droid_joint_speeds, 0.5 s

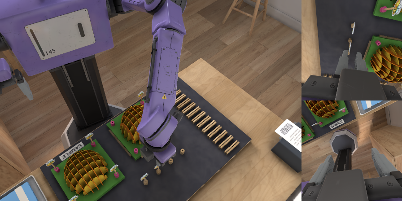R joints 153 59 60 127 91 116 -157, 340 -200 301, 0 0 -100, 0 -100 0, 94. L joints 121 9 40 67 -18 -84 -18, 602 112 141, -2 3 -100, -97 -23 1, 20. Torso joints 764. Base. Camera 847 -24 847, -51 24 -82, 44 90 -1

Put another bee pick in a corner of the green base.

[0.00, 0.00, 0.00, 0.00, 0.00, 0.00, 0.00, 0.00, -0.03, -0.02, -0.01, -0.03, -0.01, 0.01, -0.01, 0.79, 0.000, 0.000, 0.000, 0.000]
